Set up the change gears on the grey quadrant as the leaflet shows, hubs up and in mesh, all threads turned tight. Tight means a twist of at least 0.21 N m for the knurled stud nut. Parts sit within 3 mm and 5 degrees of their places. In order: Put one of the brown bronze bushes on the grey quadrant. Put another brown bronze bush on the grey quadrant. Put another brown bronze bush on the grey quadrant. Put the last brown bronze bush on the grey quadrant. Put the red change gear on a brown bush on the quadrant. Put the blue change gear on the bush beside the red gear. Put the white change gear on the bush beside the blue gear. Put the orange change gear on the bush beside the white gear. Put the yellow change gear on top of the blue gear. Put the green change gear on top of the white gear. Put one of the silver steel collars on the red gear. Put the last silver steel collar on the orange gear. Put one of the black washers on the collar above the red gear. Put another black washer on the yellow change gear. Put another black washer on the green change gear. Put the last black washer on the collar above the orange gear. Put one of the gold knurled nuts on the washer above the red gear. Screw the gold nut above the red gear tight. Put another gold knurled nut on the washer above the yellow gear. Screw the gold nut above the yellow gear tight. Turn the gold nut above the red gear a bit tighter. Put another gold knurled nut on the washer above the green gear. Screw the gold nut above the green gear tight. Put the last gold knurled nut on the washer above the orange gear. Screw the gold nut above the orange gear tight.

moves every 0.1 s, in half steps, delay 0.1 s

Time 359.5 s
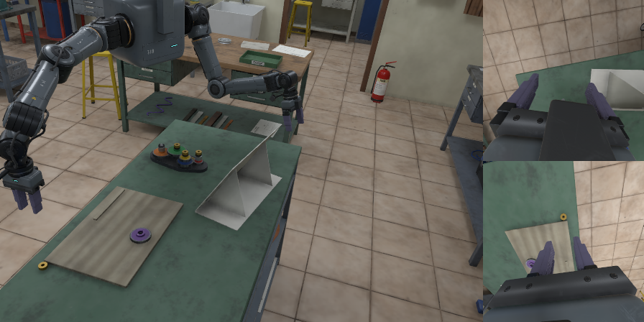C533 R362701474501600500404501528038e367618547 L580711650527594479438500422094e491691702

hold
R501500499500500500500
hold
R500500500
hold
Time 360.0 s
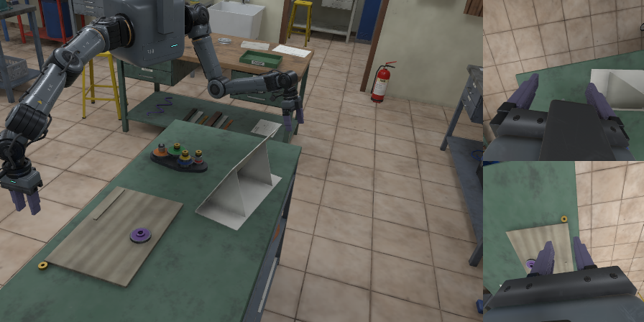C533 R362701472501600500404501527038e372620546 L580711650527594479438500422094e491691702

hold
R500502500
R500508500e503508500 L500508500e500508500
R500520500e503520500 L500520500e500520500
R500532500e503532500 L499532501e500534500
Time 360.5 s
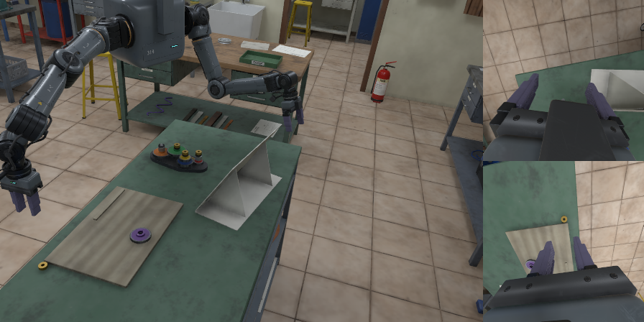C533 R361703472501600500404501527038e372621546 L580712650527594479438500422094e491691702

R500542500e500540500 L500542500e499540501
R500548500e500544500 L500550500e499542501
R500548500e500544500 L500548500e499542501
R500542500e500542500 L500542500e500540500
R500538500e500538500 L500538500e500540500
